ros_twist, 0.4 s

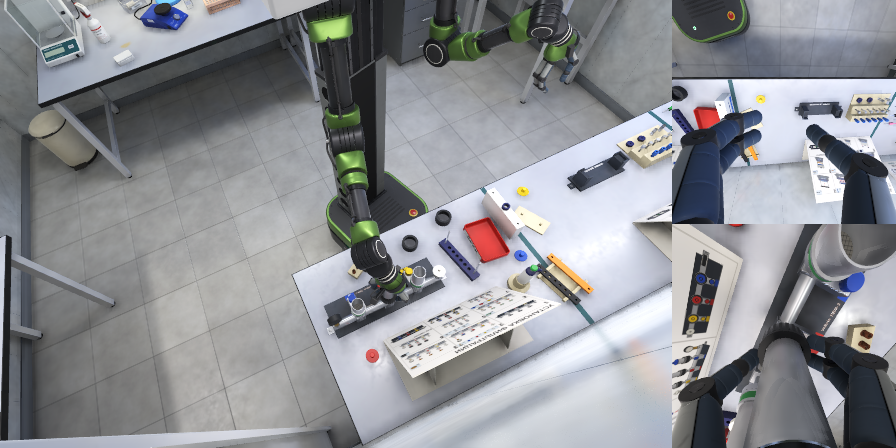R 524 -443 114, -3 0 -100, -97 -24 3, 48, tips 0 -33 145, 12 32 146, -12 31 146. L 448 324 386, 19 5 -98, 34 93 12, 48, tips 0 33 145, 12 -32 147, -12 -32 146. Base. Camera 764 -713 1218, -42 24 -87, 65 75 -10

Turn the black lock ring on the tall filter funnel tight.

right_twist: {linear: {x: 0.001, y: 0.000, z: 0.002}, angular: {x: -0.02, y: -0.02, z: -0.84}}
right_gripper: {position: 0.033}
right_thumb: {thumb_x: 0.000, thumb_y: 0.000, thumb_z: 0.000}
right_index: {index_x: 0.000, index_y: 0.000, index_z: 0.000}
right_middle: {middle_x: 0.000, middle_y: 0.000, middle_z: 0.000}
left_twist: {linear: {x: 0.000, y: 0.001, z: 0.000}, angular: {x: 0.00, y: 0.00, z: 0.00}}
left_gripper: {position: 0.048}
left_thumb: {thumb_x: 0.000, thumb_y: 0.000, thumb_z: 0.000}
left_index: {index_x: 0.000, index_y: 0.000, index_z: 0.000}
left_middle: {middle_x: 0.000, middle_y: 0.000, middle_z: 0.000}
cmd_vel: {linear: {x: 0.000, y: 0.000}, angular: {z: 0.000}}
